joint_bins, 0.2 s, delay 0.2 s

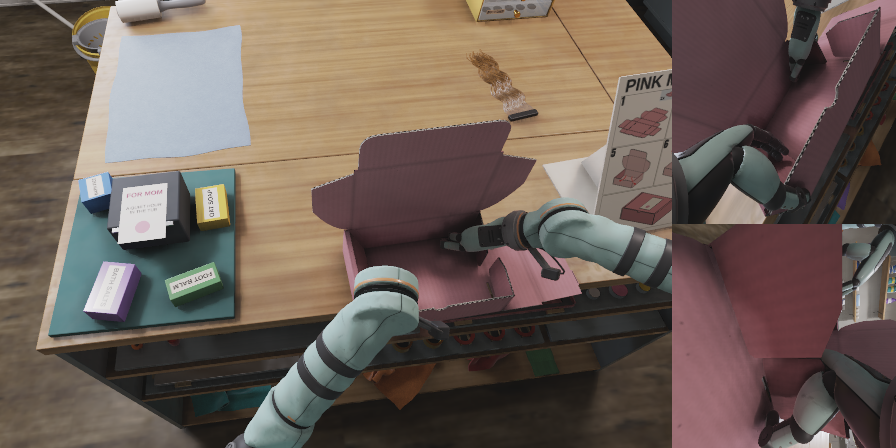R joints 75 49 -71 82 97 -39 -47, 628 -92 863, 55 -1 -84, -2 100 -2, 30, tips 13 10 91, 13 69 91, 5 37 63. L joints 49 21 -23 112 83 -144 90, 492 95 906, -16 7 -99, -96 22 17, 48, tips 14 -11 105, 18 -71 106, 4 -71 105. Torso joints 211. Base. Camera 223 208 1606, 53 -8 -84, -13 -99 1

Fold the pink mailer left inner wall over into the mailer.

128 128 128 128 128 128 128 98 128 128 128 128 128 128 128 128 128 122 133 132 133 125 148 88 163 128 132 128 128 128 128 128 128 128 128 128 128 128
